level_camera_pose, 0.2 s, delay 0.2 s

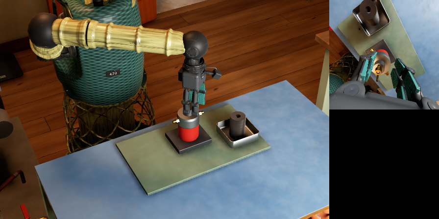R 60 1127 1417, 0 100 1, -39 1 -92, 50. Camera 2171, -2 63 78, 100 3 0
R515782604500600501461501408050

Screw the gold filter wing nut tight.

R514782594501600501470501405050
